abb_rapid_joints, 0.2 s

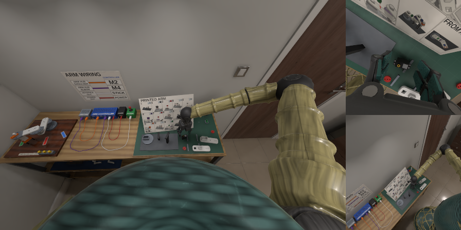R joints 90 31 56 116 74 59 65, 574 -53 87, 0 1 -100, 41 -91 -1, 66. Torso joints 843. Head 4 52. Camera 125 4 884, 61 4 -79, 7 -100 0
MoveAbsJ [90.3,30.7,55.6,115.6,73.7,58.9,65.4], vmax, fine, tool0;
g_MoveTo 66.3;
Set_torso [842.8];
Set_head [3.8,52.5];

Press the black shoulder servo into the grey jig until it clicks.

MoveAbsJ [90.2,30.7,55.5,115.4,73.7,58.8,65.3], vmax, fine, tool0;
Set_head [4.0,52.4];
